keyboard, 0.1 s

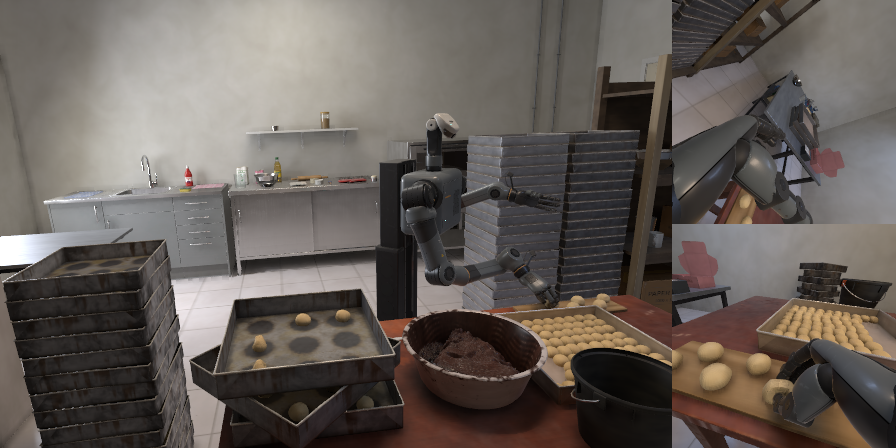R 810 689 1463, 54 84 0, 8 -6 -99, 15, tips 18 34 121, 25 66 124, 6 66 123, -13 41 64. L 908 336 1727, 43 -2 -90, -84 -37 -40, 96, tips 17 13 122, 29 -106 123, 6 -107 125, -18 -107 121. Base. Camera 722, -1 23 97, 100 4 0

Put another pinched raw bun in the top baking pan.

R> r1 k1 x12 thumb 0 -4 0 index 1 2 0
